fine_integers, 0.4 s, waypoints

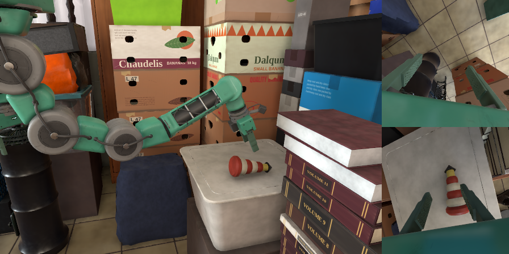R 330 -829 761, 20 -40 -89, -96 -26 -10, 66. L 327 58 743, 0 -10 -100, -89 46 -4, 104. Base. Camera -527 -631 1119, 95 3 -32, 3 -100 0
33019,-82938,76085,22643,-17794,6208,6600,32689,5767,74264,15955,-26414,1230,10400,0,0,0

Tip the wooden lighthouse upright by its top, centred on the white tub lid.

32416,-85584,73861,22192,-18240,6393,6599,32699,5801,74265,15956,-26421,1210,10400,9,13,-2
